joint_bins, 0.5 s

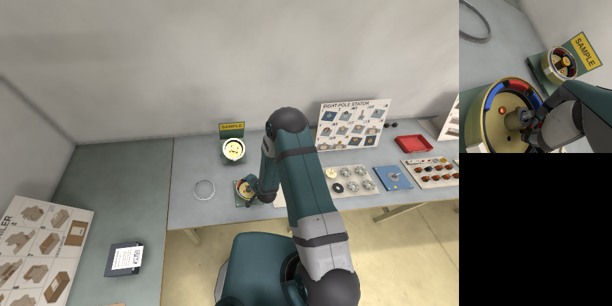R joints -24 63 127 -52 -17, 440 172 862, 15 -12 -98, 80 60 5, 1, tips 15 36 125, 16 59 126, 7 44 69. Torso joints 817. Base. Head 14 55. Camera 10 191 1758, 56 14 -82, 24 -97 0

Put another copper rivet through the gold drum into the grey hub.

128 130 126 127 128 1 128 128 128 128 128 128 128 128 128 128 128 128 128 128 128
